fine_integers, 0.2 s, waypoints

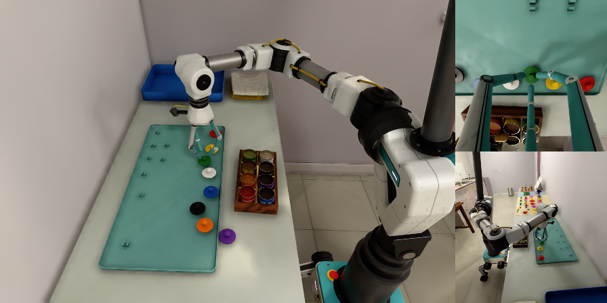R 591 -282 51, 0 0 -100, -51 -86 0, 27, tips 0 -20 199, 17 10 200, -17 10 200. Base. Camera 482 488 753, 2 -74 -67, -100 -3 0
59051,-28240,5141,30294,-8222,-43,2666,0,-1999,19937,1687,963,19964,-1728,962,19962,0,0,0

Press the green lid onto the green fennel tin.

59010,-28230,4911,30333,-8233,9,2721,0,-2021,19942,1715,986,19973,-1765,971,19972,-2,-10,1
